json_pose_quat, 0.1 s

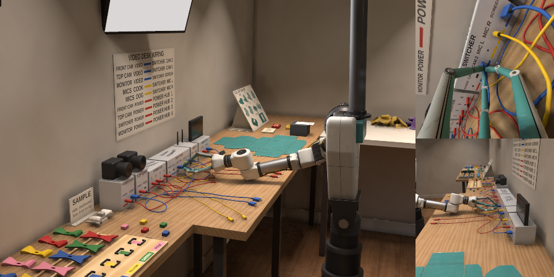R 785 -448 41, 97 3 -24, -24 13 -96, 1, tips 0 -10 200, 4 4 200, -4 2 198. Base. Camera -146 1704 717, 35 -91 -22, -93 -36 0
{"arm": {"position": [0.785, -0.448, 0.041], "rotation": [0.474, -0.525, 0.585, -0.396], "gripper": 0.001, "thumb": [0.000, -0.010, 0.200], "index": [0.004, 0.004, 0.200], "middle": [-0.004, 0.002, 0.198]}, "base": [0.000, 0.000, 0.000]}

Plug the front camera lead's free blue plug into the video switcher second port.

{"arm": {"position": [0.790, -0.448, 0.039], "rotation": [0.473, -0.527, 0.586, -0.394], "gripper": 0.000, "thumb": [0.000, -0.006, 0.199], "index": [-0.003, -0.002, 0.197], "middle": [0.004, -0.003, 0.195]}}
